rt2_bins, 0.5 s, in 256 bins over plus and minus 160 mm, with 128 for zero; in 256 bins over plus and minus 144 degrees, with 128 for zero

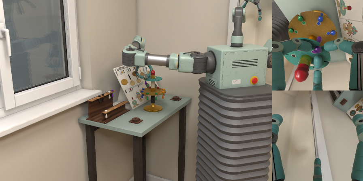R 206 -160 616, 42 0 -91, 65 70 30, 142, tips 0 -82 147, 71 41 147, -71 41 147. L 438 393 212, -5 -17 -98, 61 77 -17, 28, tips 0 23 132, 19 -11 132, -19 -11 132. Base. Camera -1546 959 729, 93 -24 -28, -25 -97 -2

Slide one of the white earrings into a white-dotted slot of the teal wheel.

0 128 128 128 128 128 128 0 128 128 128 128 128 128 128 128 128 121 164 135 129 128 128 204 128 128 128 128 128 129 128 128 128 128 128 128
